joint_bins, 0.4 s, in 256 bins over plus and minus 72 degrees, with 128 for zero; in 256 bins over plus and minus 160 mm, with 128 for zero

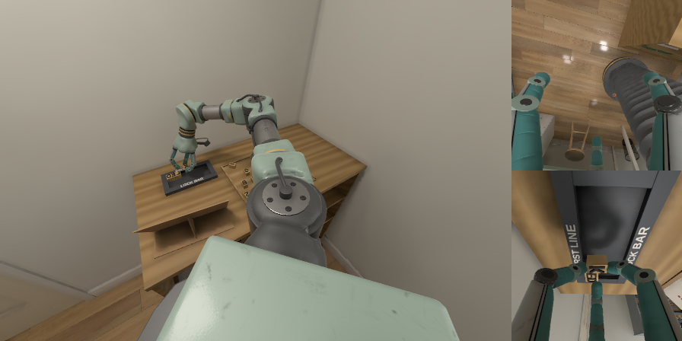R joints 86 74 -96 74 -95 78 46, 506 -532 915, 25 25 -94, -32 93 17, 30, tips 0 -24 147, 21 13 147, -18 11 145. L joints 103 39 -82 115 -118 124 -55, 424 161 1088, 0 0 -100, 0 -100 0, 142, tips 0 82 147, 71 -41 147, -71 -41 147. Torso joints 374. Base. Head -74 43. Camera 49 -82 1413, 20 -70 -68, -96 -27 0

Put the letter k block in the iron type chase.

125 126 127 125 132 124 127 28 128 128 128 128 128 128 128 128 128 128 128 128 128 128 128 128 255 128 128 128 128 128 128 128 128 128 128 128 128 128 128 128
